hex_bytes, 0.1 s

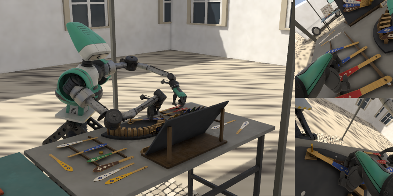R 3 731 2008, -16 99 -1, -17 -2 99, 9, tips 18 30 106, 18 63 108, 6 43 69, -10 41 61, -21 40 55. L 203 720 2224, -9 99 -9, -64 1 76, 17, tips 17 -25 106, 17 -70 107, 6 -43 74, -10 -40 66, -22 -39 59. Base. Camera 757, 0 28 96, 100 1 0

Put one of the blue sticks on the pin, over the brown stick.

800800800800800800F24800800800800800800800800800800800800800800800800800800800800800D27800800800800800800800800800800800800800800800800800800
